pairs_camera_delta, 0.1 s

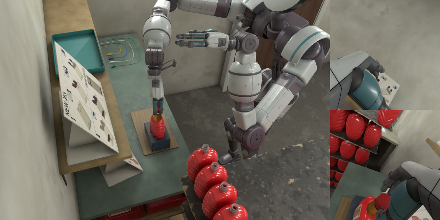R -36 -17 1538, -3 68 73, 0 73 -68, 46, tips 22 25 153, 34 91 154, 9 91 154. L 88 -303 1240, -91 -20 35, 40 -37 84, 119, tips 21 14 152, 30 -130 154, 6 -130 154. Base. Camera 2188, 3 -68 -73

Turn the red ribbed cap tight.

R: position x=-1 y=+1 z=+0 rotation rx=+0.3 ry=-10.3 rz=-11.2 thumb thumb_x=+0 thumb_y=-1 thumb_z=+0 index index_x=+0 index_y=+0 index_z=+0 middle middle_x=+0 middle_y=+0 middle_z=+0 | L: position x=-1 y=+0 z=+0 | base forward=+0 left=+0 turn_left=+0.0
